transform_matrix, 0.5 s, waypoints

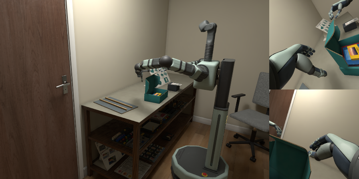R 520 -139 1051, 42 71 -57, 79 1 61, 9, tips 11 28 104, 17 48 104, 4 52 105, -11 54 103. L 585 171 1018, 0 -39 -92, -59 74 -31, 71, tips 13 3 105, 18 -81 105, 3 -81 105, -11 -81 102. Base. Camera -179 1649 1413, 47 -83 -29, -87 -50 2
right matrix: -0.440 0.792 0.424 0.520 0.707 0.014 0.707 -0.139 0.554 0.611 -0.566 1.051; gripper: 0.009; thumb: 0.011 0.028 0.104; index: 0.017 0.048 0.104; middle: 0.004 0.052 0.105; ring: -0.011 0.054 0.103
left matrix: -0.808 -0.590 -0.002 0.585 -0.543 0.744 -0.389 0.171 0.231 -0.313 -0.921 1.018; gripper: 0.071; thumb: 0.013 0.003 0.105; index: 0.018 -0.081 0.105; middle: 0.003 -0.081 0.105; ring: -0.011 -0.081 0.102
base: 0.000 0.000 0.000

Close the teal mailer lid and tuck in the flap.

right matrix: -0.543 0.800 0.254 0.536 0.705 0.270 0.656 -0.176 0.456 0.535 -0.711 1.046; gripper: 0.023; thumb: 0.013 0.022 0.104; index: 0.017 0.057 0.105; middle: 0.004 0.057 0.105; ring: -0.011 0.058 0.102
left matrix: -0.807 -0.590 -0.002 0.586 -0.543 0.744 -0.389 0.171 0.231 -0.313 -0.921 1.018; middle: 0.003 -0.082 0.105; ring: -0.011 -0.082 0.102
